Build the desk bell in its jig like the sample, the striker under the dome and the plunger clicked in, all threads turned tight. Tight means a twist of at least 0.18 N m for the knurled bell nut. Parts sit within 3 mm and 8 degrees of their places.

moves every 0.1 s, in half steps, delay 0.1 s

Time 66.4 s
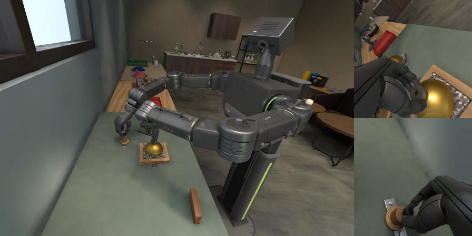C528 R448614416500600500432500426004t513526604i513549605m505536561r492534554l482533549e506560495 L487605398500600499504499400023t514479604i521442605m505443605r492467548l482467544e546553337

Rt502515495m500500497r500500498l501500498 L506496502502364501500t499504500i500496500r500500503l500500501e532402470
Rr500500498l500500498 L506496502504374502500l500499503
Rm500500497r500500498l500500498 L507496503504380502500i499499500r499499504l500500503e504428510
L507498503504376502500t499501500m501499500r499499503
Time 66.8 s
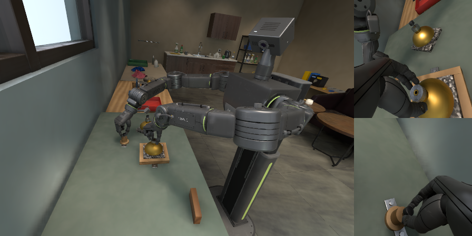C528 R448614416500600500432500426004t513527604i513549605m505537557r492534552l483533546e506560495 L487605398501600498571498429031t513483604i521438605m505439605r492467551l482467546e552540330

Rm500500497r500500498l500500498 L503498503503368503500t499496500i499503500m501502500r500500504l500500504
L497496501502358505500t499495500i500505500m500505500r500500503
L497494501502360505500t500495500i500505500m500505500e455502568
Rm500501498r500501498l500501499 L497494501500396504500t500495500i500505500m500505500
